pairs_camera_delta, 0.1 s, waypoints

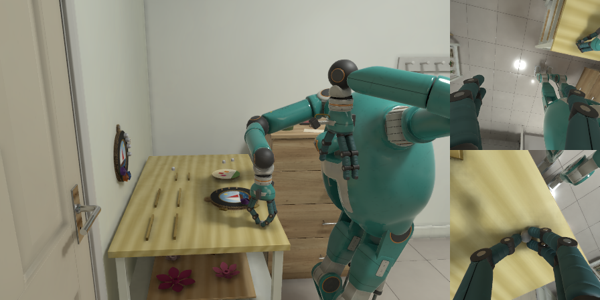R 130 253 1274, 0 96 29, 88 13 -45, 8, tips 0 -14 145, 12 13 146, -12 10 146. L 294 38 950, 1 96 28, -21 -28 94, 126, tips 0 75 145, 12 -74 147, -12 -74 147. Base. Camera 619, 0 -96 -28

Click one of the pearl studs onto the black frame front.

R: position x=+0 y=+0 z=+0 rotation rx=+0.2 ry=+0.1 rz=+0.0 grip=-8 thumb thumb_x=+0 thumb_y=+7 thumb_z=-3 index index_x=+0 index_y=-7 index_z=-2 middle middle_x=+0 middle_y=-5 middle_z=-2 | L: position x=+0 y=+0 z=+0 rotation rx=+0.2 ry=-0.2 rz=+0.6 | base forward=+0 left=+0 turn_left=+0.0
